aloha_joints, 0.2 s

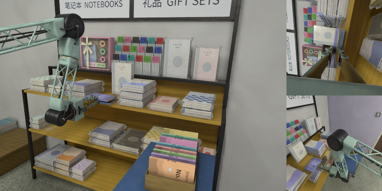R joints -39 71 128 -12 -110 -94, 653 584 205, 65 76 3, 2 2 -100, 12. Torso joints 153. Base. Camera 542 -752 590, 31 91 -26, 95 -31 4
[-0.679, 1.231, 2.238, -0.201, -1.921, -1.636, 0.07, 0.153, 0.000, 0.000, 0.000]

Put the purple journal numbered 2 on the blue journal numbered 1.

[-0.678, 1.229, 2.238, -0.202, -1.916, -1.633, 0.00, 0.153, 0.000, 0.000, 0.000]
